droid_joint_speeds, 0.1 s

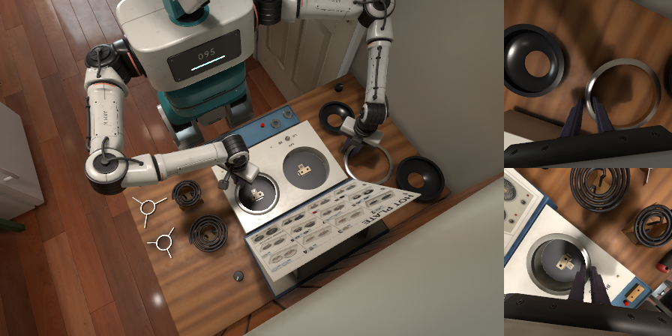R joints 94 20 -108 106 -91 73 -35, 389 -46 858, 0 0 -100, -86 -51 0, 12. L joints 91 62 -116 94 89 -65 -27, 454 378 799, 0 1 -100, 86 51 0, 25. Torso joints 366. Base. Camera 710 -153 1809, -34 16 -93, 47 88 -1

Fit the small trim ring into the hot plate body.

[0.00, 0.01, 0.00, 0.00, -0.01, 0.00, -0.01, 0.79, 0.00, 0.00, 0.00, 0.00, 0.00, 0.00, 0.00, 1.00, 0.000, 0.000, 0.000, 0.00]
